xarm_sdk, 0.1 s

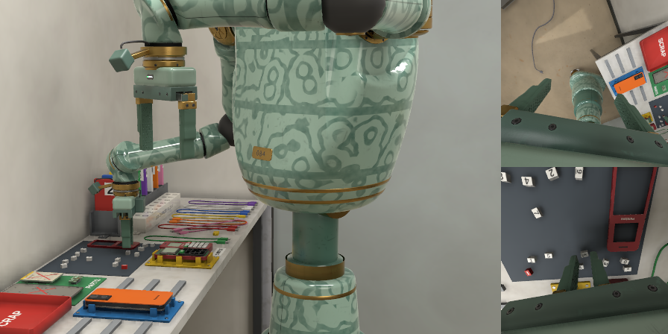R 187 -488 34, 0 0 -100, -63 -78 0, 21. L 442 134 360, 0 0 -100, 0 -100 0, 110. Base. Camera 1001 1070 503, -60 -78 -16, -79 61 0
right.set_servo_cartesian([186.6, -488.2, 33.9, -179.9, 0.0, -38.8])
right.set_gripper_position(162)
left.set_servo_cartesian([441.6, 134.1, 360.0, -180.0, 0.0, 0.0])
left.set_gripper_position(850)
base.move(0.0, 0.0, 0.0)

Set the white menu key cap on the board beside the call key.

right.set_servo_cartesian([186.7, -488.3, 32.2, -180.0, -0.3, -38.8])
left.set_servo_cartesian([441.4, 134.5, 360.0, -180.0, 0.0, 0.0])
base.move(-0.1, -0.1, 0.0)
